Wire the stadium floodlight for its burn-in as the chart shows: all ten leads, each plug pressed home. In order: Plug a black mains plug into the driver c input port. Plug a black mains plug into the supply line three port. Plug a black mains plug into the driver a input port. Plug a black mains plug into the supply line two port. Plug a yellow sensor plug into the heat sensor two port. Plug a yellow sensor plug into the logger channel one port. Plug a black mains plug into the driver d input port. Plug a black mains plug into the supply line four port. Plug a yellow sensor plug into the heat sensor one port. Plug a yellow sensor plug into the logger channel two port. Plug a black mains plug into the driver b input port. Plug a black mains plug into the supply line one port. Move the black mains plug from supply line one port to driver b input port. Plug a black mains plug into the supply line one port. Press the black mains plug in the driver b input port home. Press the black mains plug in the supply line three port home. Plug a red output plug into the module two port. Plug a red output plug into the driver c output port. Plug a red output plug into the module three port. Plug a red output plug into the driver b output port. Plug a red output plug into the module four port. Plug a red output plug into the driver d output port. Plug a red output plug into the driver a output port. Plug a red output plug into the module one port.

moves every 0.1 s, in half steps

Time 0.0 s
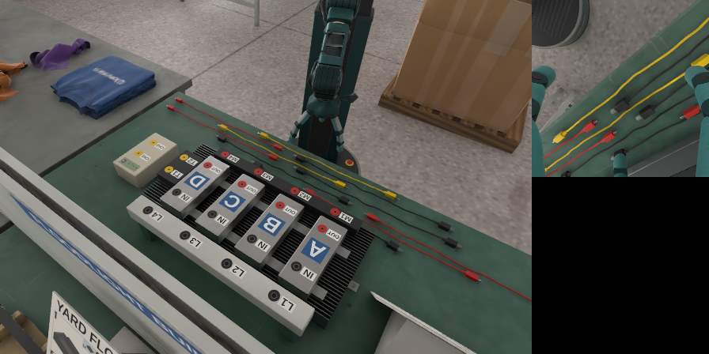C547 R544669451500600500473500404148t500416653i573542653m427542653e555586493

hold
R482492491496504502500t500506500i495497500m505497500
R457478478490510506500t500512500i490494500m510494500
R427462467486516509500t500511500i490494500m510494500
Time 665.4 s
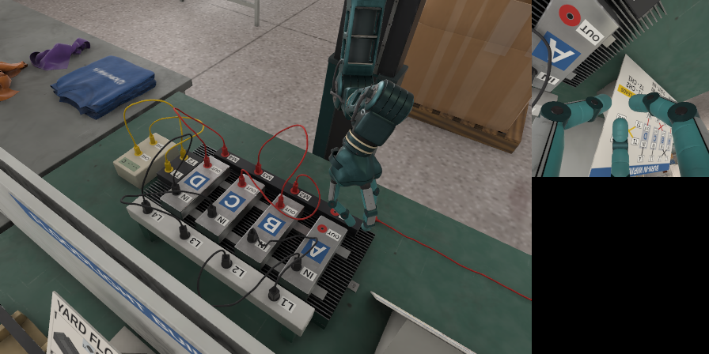C547 R552644353524589460593467482023t500480653i517510652m483510652e557619431

R535540521539442522500
R535538525539442522500
R535536525541442520500
R533532527541442520500
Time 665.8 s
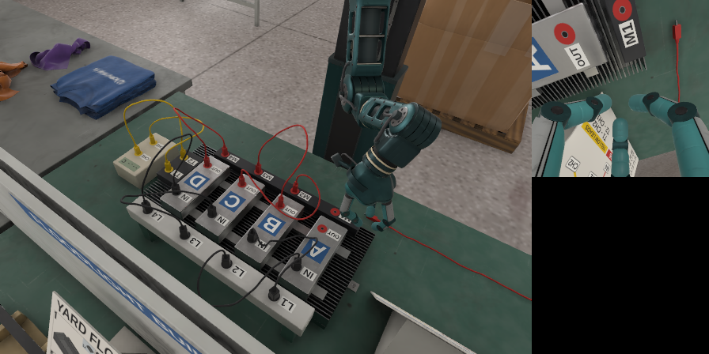C547 R560652359518598497597482515023t500480653i517510652m483510652e560616425

R533528525541442520500
R535528527541442520500
R535528527543442520500
R537526529543444518500
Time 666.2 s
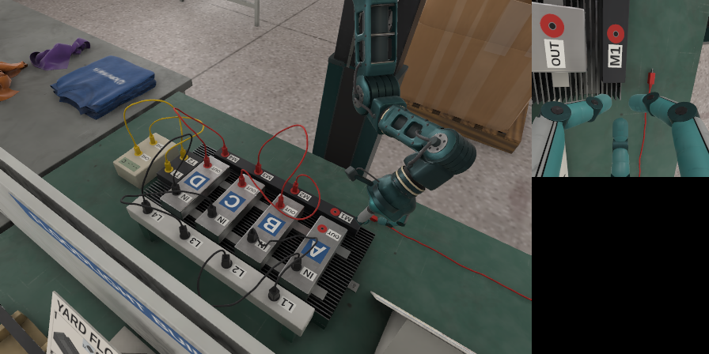C547 R566658366498595531586486550023t500480653i517510652m483510652e567613420

R539524530541444518500
R543522532541444518500
R545522534541444520500
R547524536541444520500
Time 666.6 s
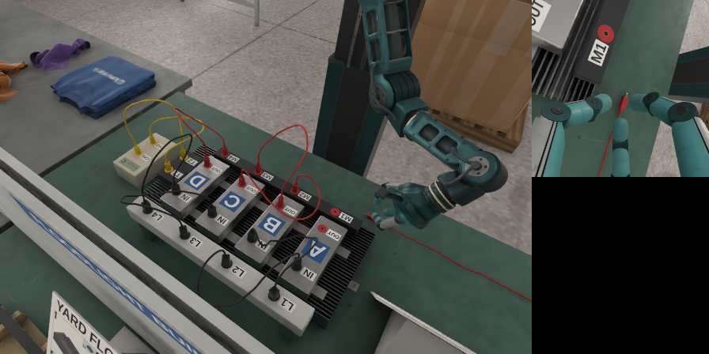C547 R573662372472582550566479572023t500480653i517510652m483510652e576610417

R549524538539444520500
R546524542537448519500
R542522544533452517500
R534520541529460515500
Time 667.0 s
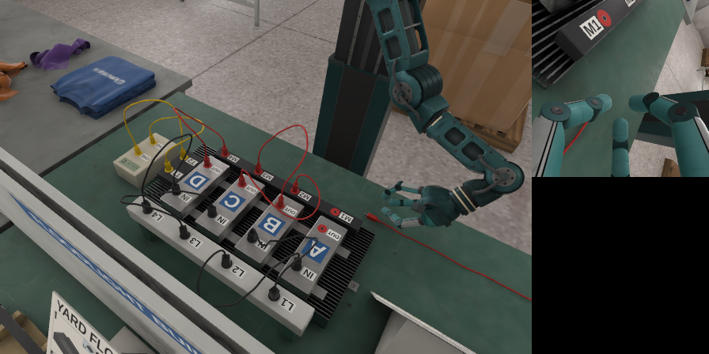C547 R582666382438558552537463585023t500480653i517510652m483510652e587606418

R527516535522470511500
R515510521512482506500
hold
hold
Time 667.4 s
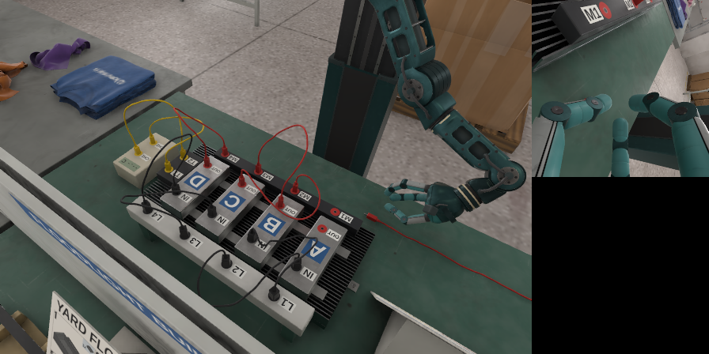C547 R585668386429551549529458586023t500480653i517510652m483510652e592605420

hold
hold
R500510500e498510500
R500526500e498526500
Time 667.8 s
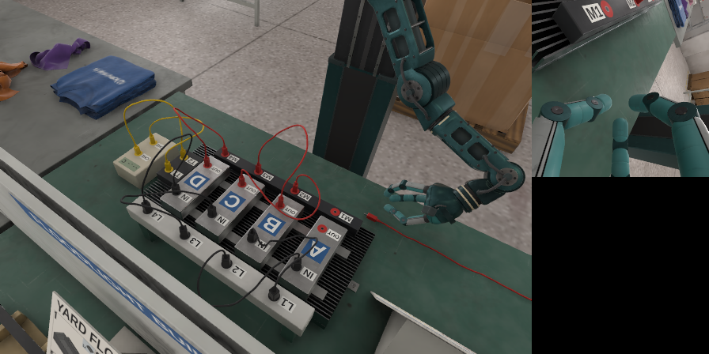C547 R584670385430552549529458586023t500480653i517510652m483510652e592606420

R500542500e500538498
R500550500e504538494
R500550500e504538494
R500546500e502540496
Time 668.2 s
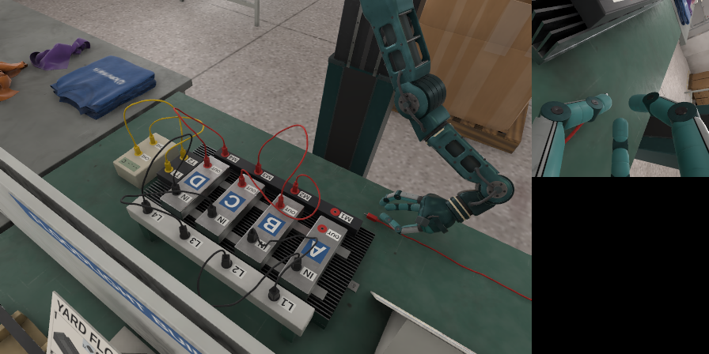C547 R584678385430551549529458586023t500480653i517510652m483510652e593613419

R500540500e498544500
R500528500e494550508
Re494532506
hold
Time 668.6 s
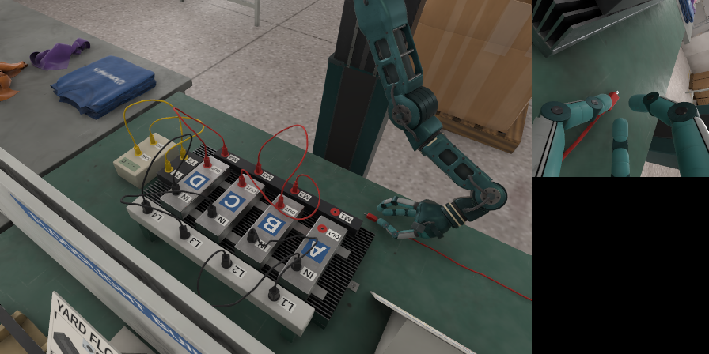C547 R584684385430552549529458586023t500480653i517510652m483510652e592622420

hold
hold
hold
R492516506
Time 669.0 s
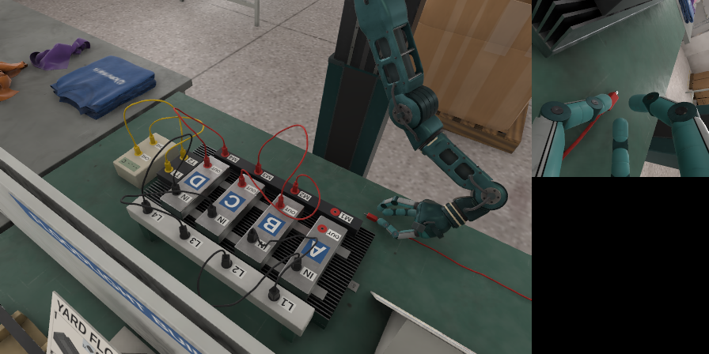C547 R584684385430552549529458586023t500480653i517510652m483510652e592621420

R484532511
R479536515502500500500
R484530511
R492518508
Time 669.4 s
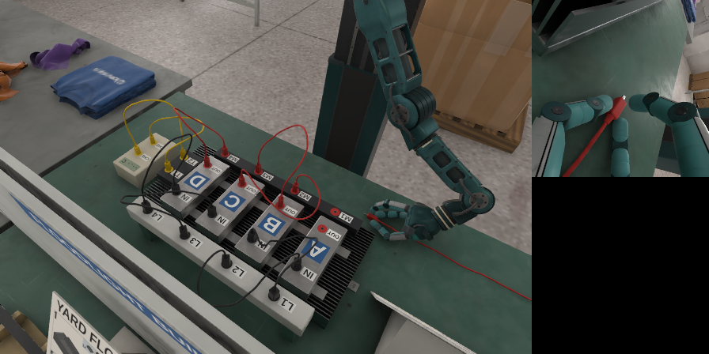C547 R581690388430551550529457586022t500481652i517510652m483510652e591622420

R496512504
R496512504500500498500t500504501i496498501m503498501
hold
Rt500504500i496498500
